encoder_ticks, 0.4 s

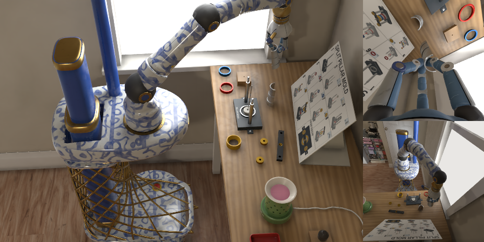R joints -19 43 11 61 -8 73 -86, 601 249 241, 7 3 -100, -42 91 0, 0, tips 0 -6 145, 6 6 146, -5 -2 144. Torso joints 524. Base. Camera 179 -1242 1537, 1 66 -75, 100 -4 -2
1831,2533,2170,2739,1962,2879,1071,0,0,-6,145,6,6,146,-5,-2,144,524,0,0,2048

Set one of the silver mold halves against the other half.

1848,2496,2172,2854,1961,2796,1070,5,0,5,139,-10,-7,134,11,-6,134,524,0,0,2048
